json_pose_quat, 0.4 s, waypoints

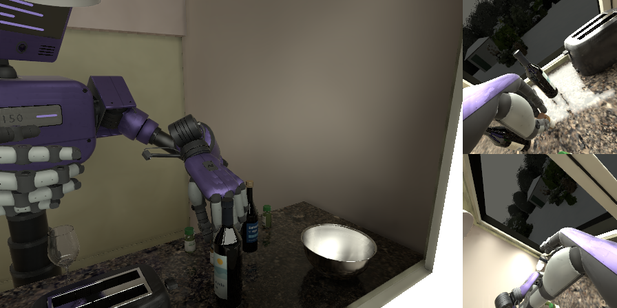R 669 -46 407, -7 100 -1, 99 6 -15, 168, tips 26 -18 216, 37 182 218, 7 183 219, -22 184 213, -49 181 180. L 753 310 91, 9 -1 -100, -99 11 -9, 19, tips 27 -56 218, 37 -99 220, 7 -101 220, -22 -94 213, -48 -98 191. Camera 1329 -195 525, -69 69 -24, 71 70 -1
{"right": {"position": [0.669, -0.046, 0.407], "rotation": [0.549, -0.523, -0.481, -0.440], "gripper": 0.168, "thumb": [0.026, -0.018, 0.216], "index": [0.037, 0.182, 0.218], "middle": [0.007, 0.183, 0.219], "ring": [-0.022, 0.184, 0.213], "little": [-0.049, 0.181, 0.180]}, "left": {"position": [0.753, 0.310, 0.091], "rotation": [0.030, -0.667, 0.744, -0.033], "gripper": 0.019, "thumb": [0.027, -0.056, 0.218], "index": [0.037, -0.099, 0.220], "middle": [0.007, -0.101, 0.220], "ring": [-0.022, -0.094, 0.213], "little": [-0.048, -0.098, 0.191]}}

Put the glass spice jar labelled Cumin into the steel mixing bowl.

{"right": {"position": [0.668, -0.046, 0.407]}, "left": {"position": [0.762, 0.308, 0.150], "rotation": [0.030, -0.670, 0.741, -0.032], "gripper": 0.000, "thumb": [0.028, -0.077, 0.211], "index": [0.036, -0.088, 0.215], "middle": [0.007, -0.094, 0.216]}}
